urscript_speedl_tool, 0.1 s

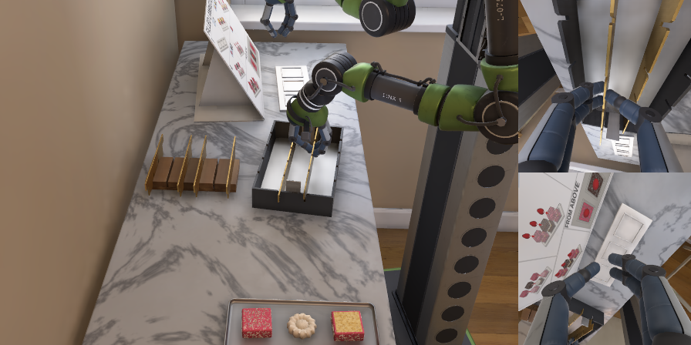R 54 704 1626, 0 100 0, 85 0 53, 12, tips 0 -15 145, 12 14 146, -12 14 146. L 124 793 1170, 18 96 21, -97 13 22, 0, tips 0 7 144, 12 -6 146, -12 -6 146. Base. Camera 1725, 0 59 80, 100 0 0

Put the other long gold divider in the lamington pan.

speedl(in_tool([0.000, 0.000, 0.000, 0.00, 0.00, 0.00]), a=5) # right
rq_move(232) # right
set_thumb([0.000, 0.000, 0.000]) # right
set_index([0.000, 0.000, 0.000]) # right
set_middle([0.000, 0.000, 0.000]) # right
speedl(in_tool([-0.003, 0.003, 0.029, -0.01, 0.14, -0.01]), a=5) # left
rq_move(255) # left
set_thumb([0.000, 0.000, 0.000]) # left
set_index([0.000, 0.000, 0.000]) # left
set_middle([0.000, 0.000, 0.000]) # left
set_base([0.000, 0.000, 0.00])
